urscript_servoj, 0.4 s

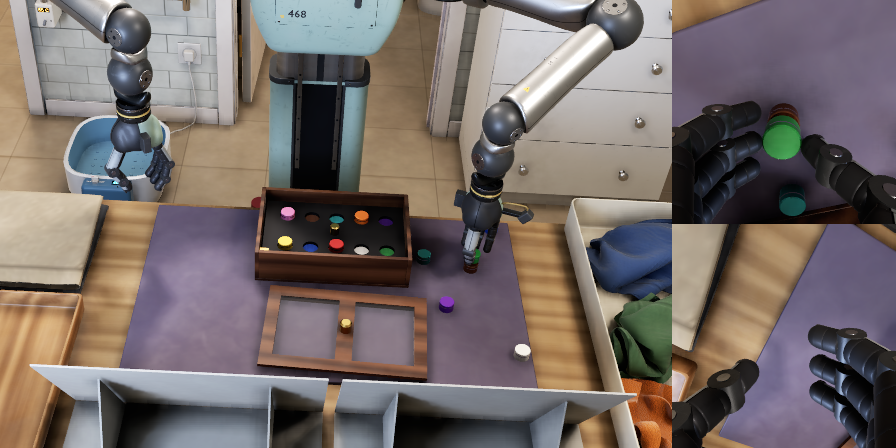R joints 119 69 -122 129 -80 5 28, 397 -337 185, 0 0 -100, -50 87 0, 35, tips 0 -27 145, 23 26 147, 0 26 147, -23 25 147. L joints 98 58 -123 117 -65 -7 -57, 424 307 62, -1 0 -100, 92 -39 -1, 27, tips 0 21 145, 23 -25 146, 0 -23 147, -23 -24 146. Torso joints 768. Base. Camera 1822 -46 1314, -76 4 -65, 1 100 6
servoj([2.0748, 1.2039, -2.1212, 2.2547, -1.3960, 0.0834, 0.4890]) # right
rq_move(183) # right
set_thumb([0.000, -0.027, 0.145]) # right
set_index([0.023, 0.026, 0.147]) # right
set_middle([0.000, 0.026, 0.147]) # right
set_ring([-0.023, 0.025, 0.147]) # right
servoj([1.7165, 1.0051, -2.1456, 2.0401, -1.1340, -0.1172, -0.9875]) # left
rq_move(201) # left
set_thumb([0.000, 0.021, 0.145]) # left
set_index([0.023, -0.025, 0.146]) # left
set_middle([0.000, -0.023, 0.147]) # left
set_ring([-0.023, -0.024, 0.146]) # left
set_torso([0.768])
set_base([0.000, 0.000, 0.0000])

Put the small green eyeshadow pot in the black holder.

servoj([2.0734, 1.2037, -2.1221, 2.2544, -1.3951, 0.0818, 0.4888]) # right
set_ring([-0.023, 0.026, 0.147]) # right
servoj([1.7032, 1.0199, -2.1349, 2.0390, -1.1303, -0.1264, -1.0203]) # left
set_index([0.023, -0.024, 0.146]) # left
set_base([0.000, 0.000, -0.0004])
